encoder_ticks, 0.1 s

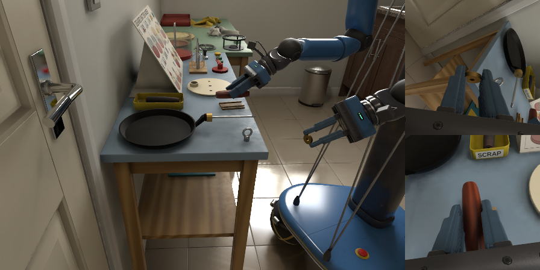R joints -5 -20 116 -19 -43 -156, 487 -229 61, 80 -15 -58, -19 -98 -1, 27. L joints -10 -26 118 15 -31 -148, 456 120 75, 84 -28 -47, 13 -73 68, 22. Torso joints 664. Base. Camera 911 543 418, -33 -79 -52, -93 37 1
1989,1817,3367,1832,1554,270,27,1936,1751,3390,2223,1696,369,22,664,0,0,2048

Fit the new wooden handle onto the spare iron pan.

1857,1798,3406,1695,1470,445,0,1936,1751,3390,2222,1695,370,0,664,0,0,2048
